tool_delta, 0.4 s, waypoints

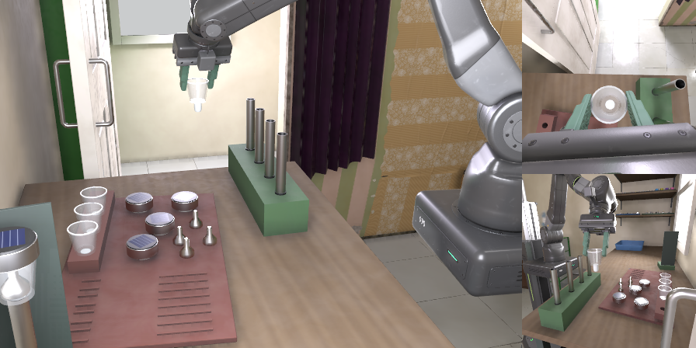R -134 280 1157, -19 85 49, 93 0 36, 48. Camera 527, 1 39 92, 100 -1 0

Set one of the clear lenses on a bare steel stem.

R532597492499500501487
